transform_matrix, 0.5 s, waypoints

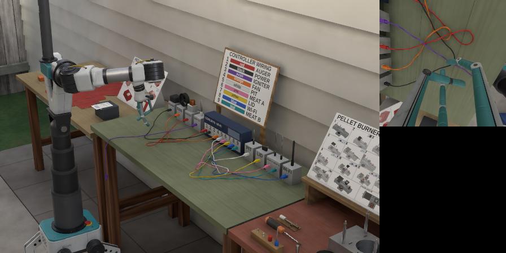R 469 -95 87, 22 -3 -97, -95 22 -22, 47, tips 0 53 154, 16 9 200, -16 9 199. Base. Camera -788 -2753 1330, 45 80 -40, 87 -50 0
matrix: -0.221 -0.950 0.221 0.469 -0.975 0.221 -0.026 -0.095 -0.024 -0.221 -0.975 0.087; gripper: 0.047; thumb: 0.000 0.053 0.154; index: 0.016 0.009 0.200; middle: -0.016 0.009 0.199
base: 0.000 0.000 0.000

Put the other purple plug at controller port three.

matrix: -0.389 -0.918 0.079 0.309 -0.921 0.388 -0.033 -0.048 -0.001 -0.085 -0.996 0.064; gripper: 0.046; index: 0.016 0.008 0.199
